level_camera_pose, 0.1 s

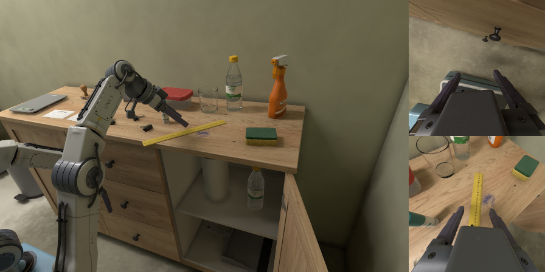R -109 359 725, 59 77 26, 41 0 -91, 61. L -494 725 679, 0 100 0, 100 0 -5, 80. Camera 1216, -4 51 86, 100 8 0
R473590431559577526541500409061 L376681420500600500600500495080

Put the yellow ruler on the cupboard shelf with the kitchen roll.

R473590431559577526540500408061
